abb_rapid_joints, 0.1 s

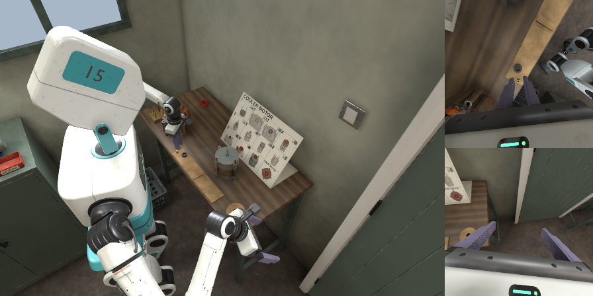R joints 34 57 -19 131 -128 95 41, 490 -297 1021, 61 3 -79, 5 -100 0, 128. L joints 78 89 -97 132 -103 76 10, 296 363 863, 0 0 -100, -56 -83 0, 24. Torso joints 382. Camera 243 -632 1891, 19 65 -73, 96 -28 0
T_ROB_R: MoveAbsJ [33.8,56.8,-18.6,130.8,-127.9,95.3,41.1], vmax, fine, tool0;
T_ROB_R: g_MoveTo 128.0;
T_ROB_L: MoveAbsJ [78.1,89.1,-97.0,131.5,-103.0,76.1,10.0], vmax, fine, tool0;
T_ROB_L: g_MoveTo 24.0;
Set_torso [381.6];

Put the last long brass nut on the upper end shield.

T_ROB_R: MoveAbsJ [33.9,56.8,-18.7,130.7,-128.0,95.3,41.1], vmax, fine, tool0;
T_ROB_L: MoveAbsJ [74.7,91.5,-99.2,130.9,-106.3,71.4,17.6], vmax, fine, tool0;
